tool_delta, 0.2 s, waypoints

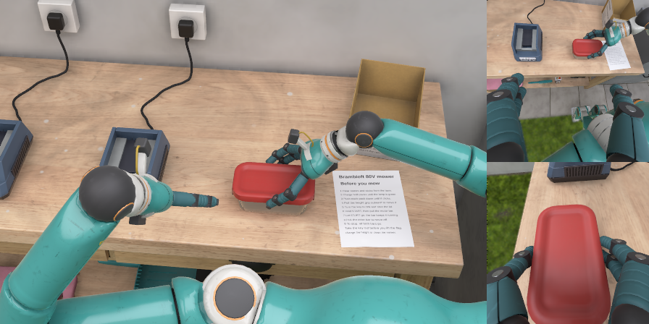R 56 1106 978, -72 69 5, 9 2 100, 93, tips 0 -57 145, 12 54 146, -12 52 147. L -131 869 737, 21 76 61, 97 -10 -21, 126, tips 0 75 145, 12 -74 147, -12 -74 147. Camera 2047, -1 73 68, 100 1 0

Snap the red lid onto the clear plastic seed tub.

R499500501500500501510t500496500i500505500m500508500 L500500500
